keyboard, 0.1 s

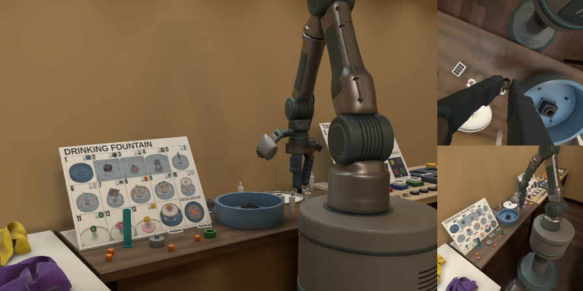R 257 361 1572, 0 100 -1, -79 -1 -61, 15. Base. Camera 470, 0 14 99, 100 1 0

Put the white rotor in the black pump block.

> a23 r3 s6 q1 x3
